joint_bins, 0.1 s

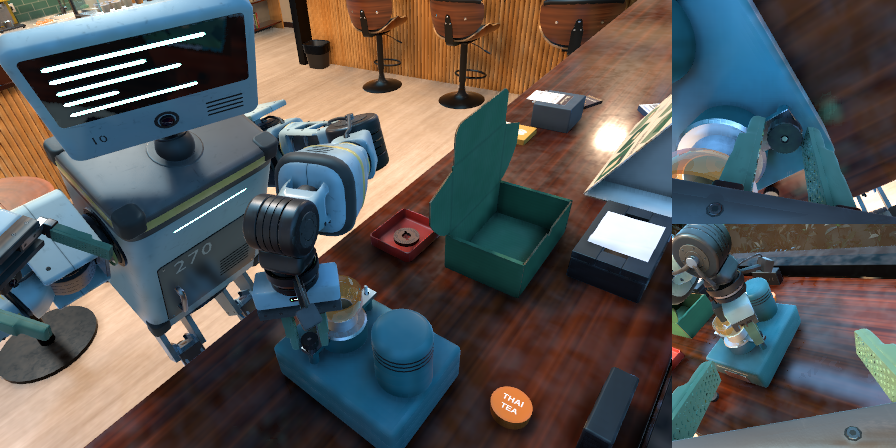R joints 74 82 14 138 -73 77 34, 344 -283 322, 77 48 -42, 51 -86 -7, 110. L joints 131 -4 -87 67 -76 98 28, 494 -80 134, 1 -1 -100, -70 -72 0, 31. Torso joints 427. Base. Camera 846 -325 650, -58 55 -60, 74 66 -12

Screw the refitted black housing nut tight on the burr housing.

128 128 128 128 128 128 128 255 126 128 130 128 126 130 95 47 128 128 128 128
